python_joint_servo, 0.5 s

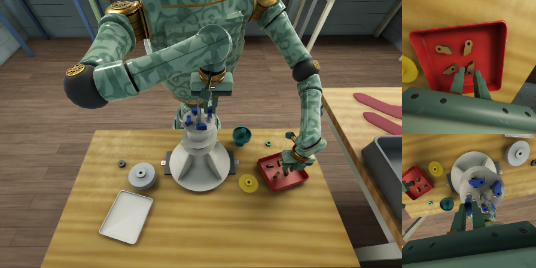R joints 98 27 -81 121 -126 122 72, 364 -75 355, 0 -1 -100, -35 -94 1, 13. L joints 58 26 -68 63 85 -92 40, 543 222 50, 0 2 -100, 36 93 1, 20. Torso joints 334. Base. Camera 743 -247 794, -55 20 -81, 36 93 -1
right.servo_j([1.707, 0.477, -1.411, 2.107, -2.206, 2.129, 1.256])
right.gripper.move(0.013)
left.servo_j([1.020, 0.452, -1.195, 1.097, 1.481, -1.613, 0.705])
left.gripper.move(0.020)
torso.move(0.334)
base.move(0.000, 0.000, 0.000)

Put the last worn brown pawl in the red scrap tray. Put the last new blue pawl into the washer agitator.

right.servo_j([1.653, 0.486, -1.449, 2.126, -2.253, 2.086, 1.279])
right.gripper.move(0.000)
left.servo_j([1.062, 0.260, -1.236, 1.073, 1.478, -1.705, 0.906])
left.gripper.move(0.053)
